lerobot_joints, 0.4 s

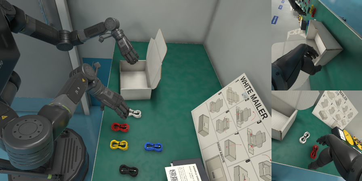R joints 86 38 -98 113 43 -85 99, 488 -140 888, 0 0 -100, 95 -30 0, 91, tips 15 -7 124, 21 100 126, 4 100 125, -13 101 121, -28 101 104. L joints 41 24 -13 80 60 -77 -90, 611 226 886, 58 4 -82, -2 100 4, 33, tips 13 -24 124, 20 -73 125, 4 -72 125, -13 -73 121, -28 -72 109. Torso joints 292. Base. Camera 490 -650 1533, 12 69 -71, 99 -13 4
{"right_j1.pos": 85.7, "right_j2.pos": 37.7, "right_j3.pos": -98.3, "right_j4.pos": 112.7, "right_j5.pos": 43.0, "right_j6.pos": -84.8, "right_j7.pos": 98.5, "right_grip.pos": 95, "right_thumb_x.pos": 14.8, "right_thumb_y.pos": -6.5, "right_thumb_z.pos": 124.2, "right_index_x.pos": 21.0, "right_index_y.pos": 99.8, "right_index_z.pos": 125.7, "right_middle_x.pos": 3.9, "right_middle_y.pos": 99.9, "right_middle_z.pos": 125.4, "right_ring_x.pos": -12.6, "right_ring_y.pos": 100.5, "right_ring_z.pos": 121.4, "right_little_x.pos": -27.9, "right_little_y.pos": 100.7, "right_little_z.pos": 104.3, "left_j1.pos": 41.2, "left_j2.pos": 24.3, "left_j3.pos": -13.3, "left_j4.pos": 80.5, "left_j5.pos": 60.1, "left_j6.pos": -76.8, "left_j7.pos": -89.6, "left_grip.pos": 35, "left_thumb_x.pos": 13.2, "left_thumb_y.pos": -23.8, "left_thumb_z.pos": 123.8, "left_index_x.pos": 19.7, "left_index_y.pos": -72.6, "left_index_z.pos": 124.8, "left_middle_x.pos": 4.0, "left_middle_y.pos": -71.7, "left_middle_z.pos": 124.9, "left_ring_x.pos": -12.8, "left_ring_y.pos": -72.8, "left_ring_z.pos": 121.2, "left_little_x.pos": -27.7, "left_little_y.pos": -72.3, "left_little_z.pos": 109.2, "t1.pos": 291.9, "forward.pos": 0.0, "left.pos": 0.0, "turn_left.pos": 0.0}

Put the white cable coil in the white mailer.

{"right_j1.pos": 85.5, "right_j2.pos": 37.1, "right_j3.pos": -98.6, "right_j4.pos": 112.3, "right_j5.pos": 42.7, "right_j6.pos": -85.5, "right_j7.pos": 99.1, "right_grip.pos": 95, "right_thumb_x.pos": 14.8, "right_thumb_y.pos": -6.0, "right_thumb_z.pos": 124.3, "right_index_x.pos": 21.0, "right_index_y.pos": 100.0, "right_index_z.pos": 125.6, "right_middle_x.pos": 3.9, "right_middle_y.pos": 100.6, "right_middle_z.pos": 124.8, "right_ring_x.pos": -12.6, "right_ring_y.pos": 100.7, "right_ring_z.pos": 121.3, "right_little_x.pos": -27.9, "right_little_y.pos": 100.7, "right_little_z.pos": 104.4, "left_j1.pos": 40.3, "left_j2.pos": 23.8, "left_j3.pos": -4.2, "left_j4.pos": 93.9, "left_j5.pos": 49.2, "left_j6.pos": -83.0, "left_j7.pos": -51.7, "left_grip.pos": 64, "left_thumb_x.pos": 14.8, "left_thumb_y.pos": -8.3, "left_thumb_z.pos": 124.6, "left_index_x.pos": 20.7, "left_index_y.pos": -86.0, "left_index_z.pos": 125.3, "left_middle_x.pos": 4.0, "left_middle_y.pos": -85.6, "left_middle_z.pos": 125.4, "left_ring_x.pos": -12.8, "left_ring_y.pos": -86.1, "left_ring_z.pos": 121.4, "left_little_x.pos": -27.7, "left_little_y.pos": -87.3, "left_little_z.pos": 109.1, "t1.pos": 291.5, "forward.pos": 0.0, "left.pos": 0.1, "turn_left.pos": 0.0}
